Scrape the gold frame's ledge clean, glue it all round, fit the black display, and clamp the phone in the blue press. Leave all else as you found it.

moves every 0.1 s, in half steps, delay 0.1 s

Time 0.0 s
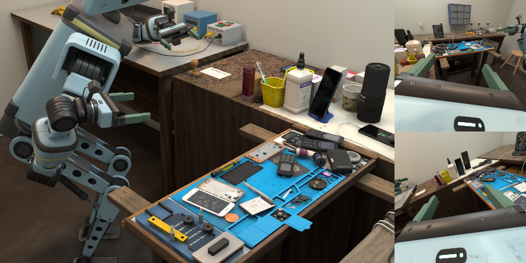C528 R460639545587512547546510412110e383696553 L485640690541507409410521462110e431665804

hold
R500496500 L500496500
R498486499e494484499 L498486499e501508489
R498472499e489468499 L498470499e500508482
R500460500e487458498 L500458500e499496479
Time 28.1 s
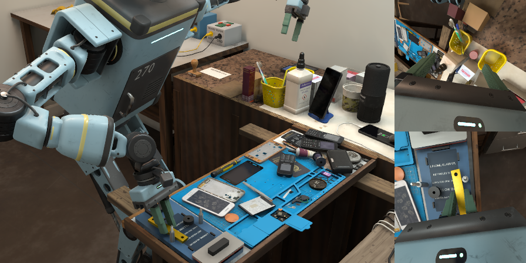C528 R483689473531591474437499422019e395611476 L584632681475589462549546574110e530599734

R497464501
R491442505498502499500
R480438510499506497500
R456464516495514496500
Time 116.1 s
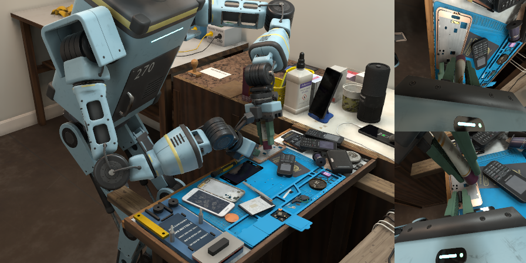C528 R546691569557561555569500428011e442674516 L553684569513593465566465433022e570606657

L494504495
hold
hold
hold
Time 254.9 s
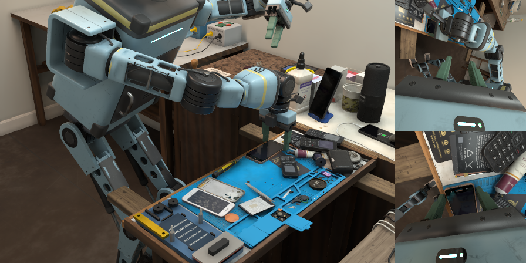C528 R564692583503600503571500430071e502624535 L557615611472569434453430446041e552610714

R495476496500500500497
R486480487501500498500
R477490478502500496497
R474498472504500497500
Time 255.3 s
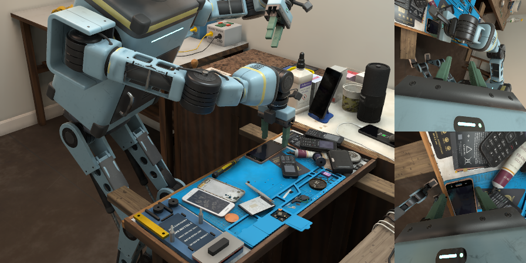C528 R562688581504600503571500430065e501622532 L557615611472569434453430446041e552610714

R474502472504500497497
R477508475504500497500
R480514481503498499497
R489518490
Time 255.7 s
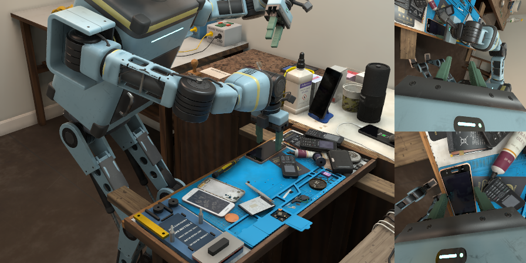C528 R557689576506600506571500430059e498623521 L557615611472569434453430446041e552610714

R497520496500500500497
R500518500
R499516502500500500497
hold
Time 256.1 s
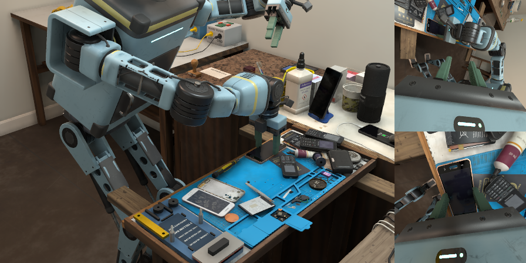C528 R556691575507600506572499430054e496625520 L557615611472569434453430446041e552610714

R497516501501500503497
R497504501
R499492502502500501500
R505478509504500497500
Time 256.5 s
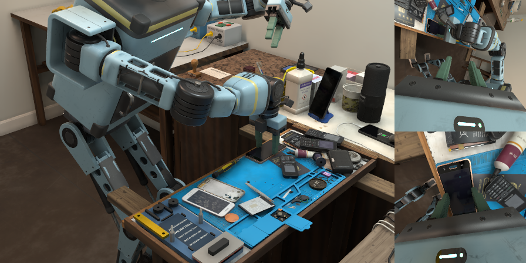C528 R556691575506600506572500430051e496625520 L557615611472569434453430446041e552610714

R513470515508500493527
R514478520509500491500
R514490516508500493500
R508496511506500496500
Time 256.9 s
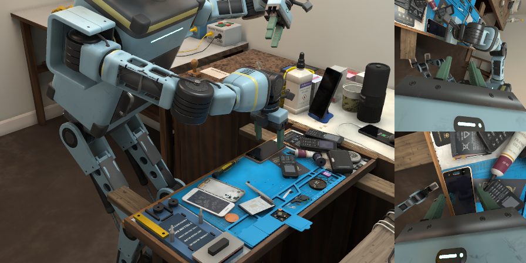C528 R558686578511599511572500430078e496623519 L557615611472569434453430446041e552610714

R503500504
hold
hold
R500514500498502499500
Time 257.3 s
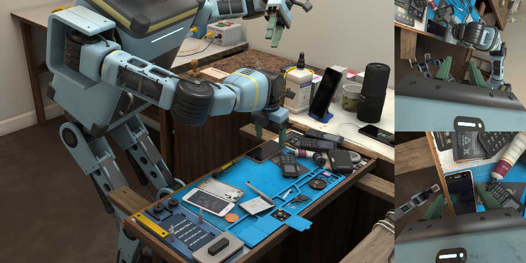C528 R559686579512598513572500430078e496624519 L557615611472569434453430446041e552610714

R500528500498504499500
R499532502500504500500
R501526503
R501516503
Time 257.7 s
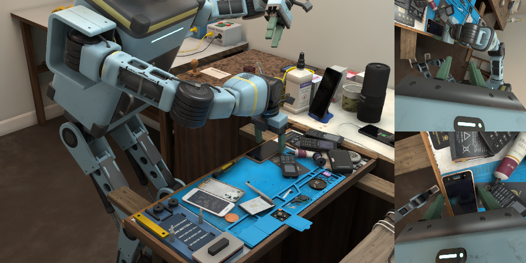C528 R559691579512598512570500428078e496626520 L557615611472569434453430446041e552610714

R500506500
hold
hold
R500500500500500500495
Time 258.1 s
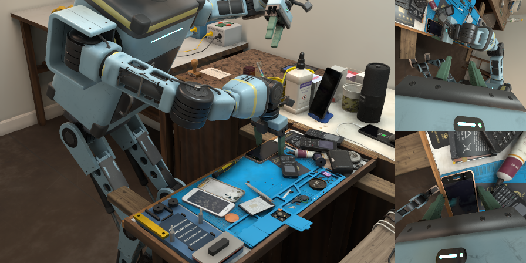C528 R559693579512598512570500428078e496627521 L557615611472569434453430446041e552610714

hold
hold
R500500500500500500495
hold
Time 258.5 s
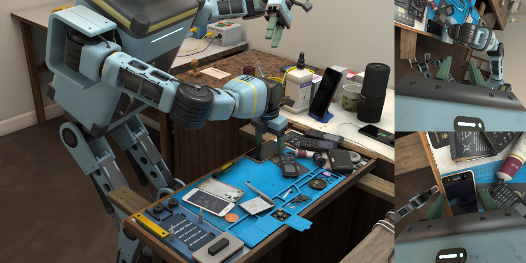C528 R559693579512598512570500428068e496627521 L557615611472569434453430446041e552610714

R500500500500500500495
hold
R500500500500500500495
R500500500500500500504
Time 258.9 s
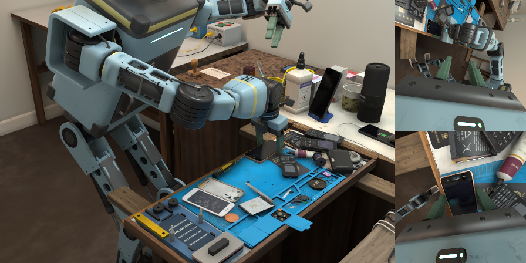C528 R559693579512598512570500428067e496627521 L557615611472569434453430446041e552610714

hold
hold
R501482498
R498462495500502500500
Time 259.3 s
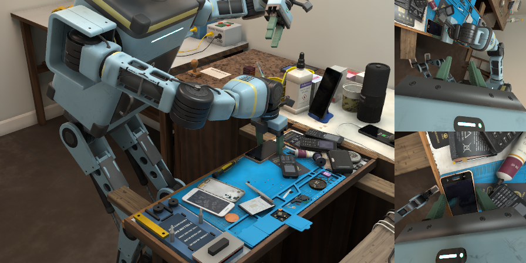C528 R559693579512599512570500428067e496627521 L557615611472569434453430446041e552610714

R484448470500510500500
R467444444500518500500
R460444423500522500500
R456450416499526502500
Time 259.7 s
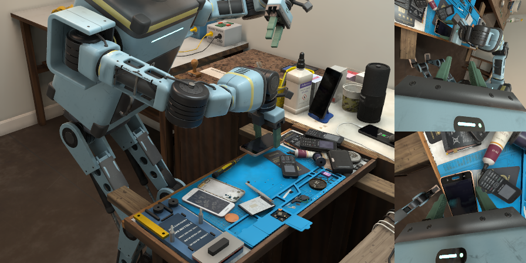C528 R554681571514598511563499422067e493622513 L557615611472569434453430446041e552610714

R454458413499530502500
R450470411501532503500
R451484409502536501500
R450494406500540500500e430488434
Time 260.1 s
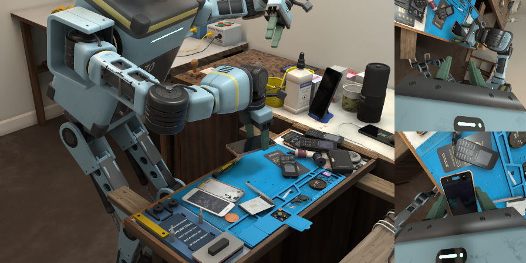C528 R544673552516598508544500410067e482618496 L557615611472569434453430446041e552610714

R448500406499540502500
R449500404499540502500
R449502404499542502500
R449500404500542500500
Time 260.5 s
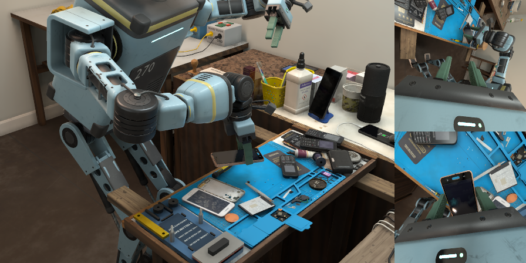C528 R533673532517598503515500401067e466616483 L557615611472569434453430446041e552610714

R447500403500542500500
R446500405499542502500
R447500403499542502500e417488473
R449500404500542500500e421484479
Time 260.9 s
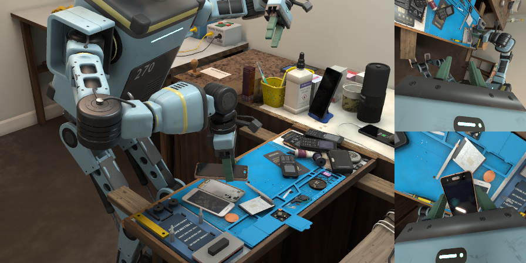C528 R521673511517599497483500401067e447616475 L557615611472569434453430446041e552610714

R449500404500542500500e424482483
R448502406499542502500
R448500406499542502500
R447498403500542500500
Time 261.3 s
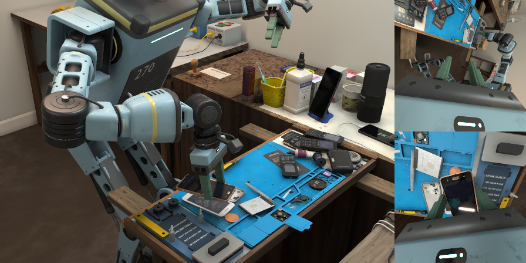C528 R510673490515599492454500411067e431612471 L557615611472569434453430446041e552610714

R449500408500538500500
R455502418498536499500
R469514445497524501500
R485524472499512502500
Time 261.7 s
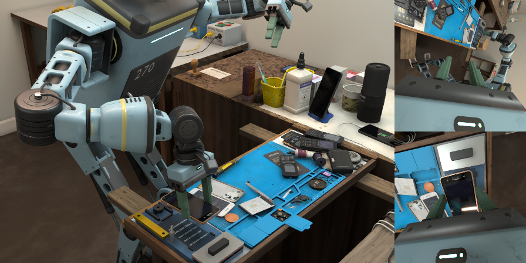C528 R499674471513598488431500428067e417611471 L557615611472569434453430446041e552610714

R495518491
R499506497
hold
hold
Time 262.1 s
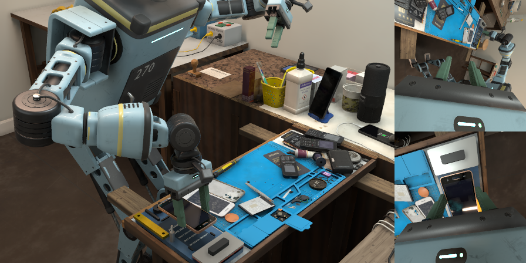C528 R498677469512599487429499430067e416612471 L557615611472569434453430446041e552610714

R500512500
R500526500
R500538500500502500500
R500542500
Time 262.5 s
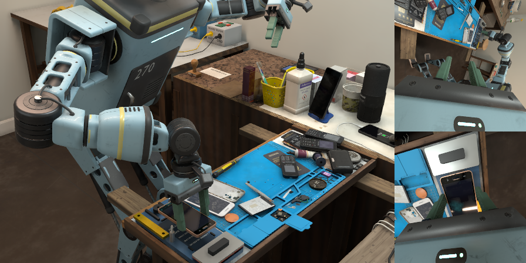C528 R498681469512599487429499430067e416613471 L557615611472569434453430446041e552610714

R499536502
R499526502
R499514502
R500504500
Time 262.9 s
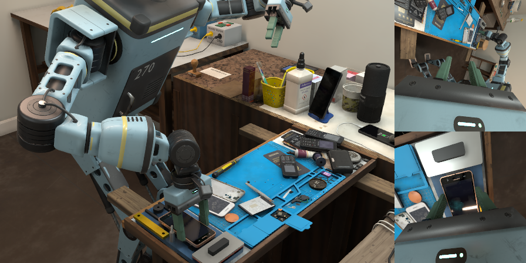C528 R498687469511599487428499430067e417615471 L557615611472569434453430446041e552610714

hold
hold
R500504500e503494499
R502510501
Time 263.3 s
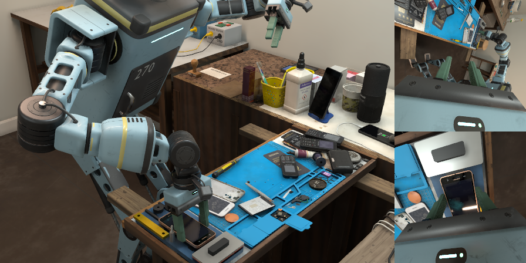C528 R498688469512598487428499430067e417615471 L557615611472569434453430446041e552610714

R502512501
R500514500
R500508500
hold
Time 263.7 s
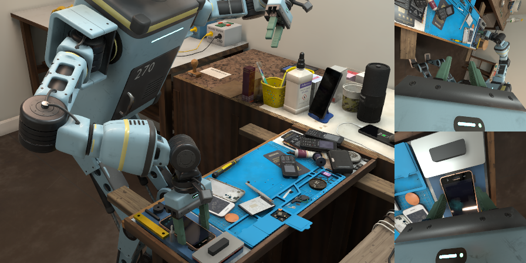C528 R498690469512599487428500430067e418615471 L557615611472569434453430446041e552610714

hold
hold
R502504501
hold
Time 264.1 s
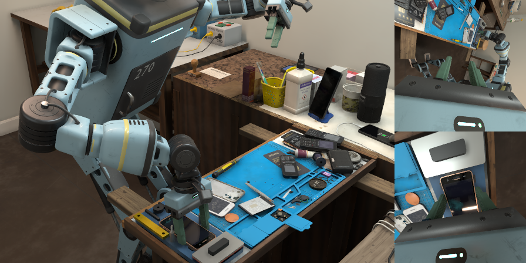C528 R498690469512598487428500430067e418615471 L557615611472569434453430446041e552610714

hold
R501504498
R499504497
R497504496
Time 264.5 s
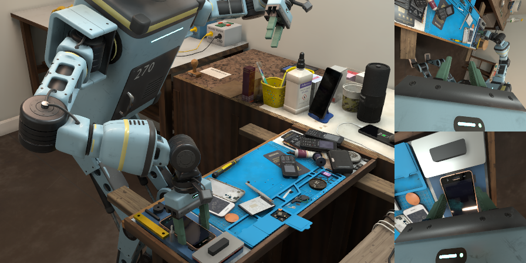C528 R499690470512598487428500430067e418615471 L557615611472569434453430446041e552610714

hold
R496504498
R497504501
hold
